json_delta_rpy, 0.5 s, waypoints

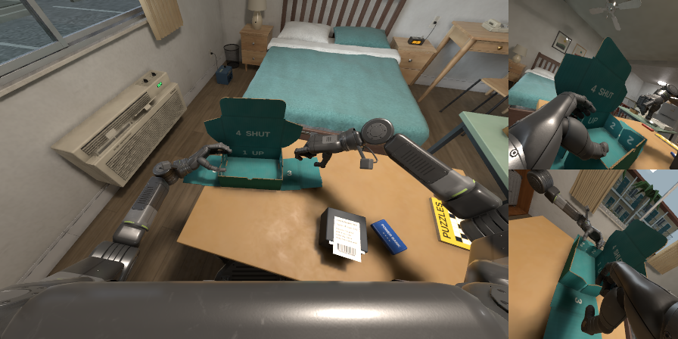R 435 -188 929, 6 20 -98, 28 94 20, 26, tips 16 18 107, 17 75 108, 6 44 74, -10 40 66, -22 39 59. L 476 110 895, -15 -96 -25, -89 23 -38, 62, tips 17 -9 125, 21 -85 125, 4 -86 125, -12 -87 121, -24 -85 110. Base. Head 0 54. Camera 71 -2 1410, 57 0 -82, 0 -100 0

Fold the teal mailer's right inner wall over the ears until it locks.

{"right": {"position": {"x": 0.7, "y": 0.4, "z": -0.2}, "grip": 1.00, "thumb": {"thumb_x": -0.2, "thumb_y": -49.3, "thumb_z": 5.0}, "index": {"index_x": 3.1, "index_y": 50.4, "index_z": 1.0}, "middle": {"middle_x": -2.7, "middle_y": 78.2, "middle_z": 38.2}, "ring": {"ring_x": -4.1, "ring_y": 64.7, "ring_z": 48.1}, "little": {"little_x": -4.8, "little_y": 38.6, "little_z": 46.4}}, "left": {"position": {"x": -1.7, "y": 0.0, "z": -8.8}, "rotation": {"roll": -0.5, "pitch": -0.2, "yaw": 0.1}, "grip": 0.44, "thumb": {"thumb_x": -1.5, "thumb_y": -14.6, "thumb_z": -1.1}, "index": {"index_x": 0.0, "index_y": 7.0, "index_z": 0.0}, "middle": {"middle_x": 0.0, "middle_y": 4.0, "middle_z": -1.0}, "ring": {"ring_x": -0.3, "ring_y": -0.1, "ring_z": -0.1}, "little": {"little_x": -3.4, "little_y": -3.5, "little_z": -0.6}}, "base": {"forward": -0.1, "left": 0.0, "turn_left": 0.0}}
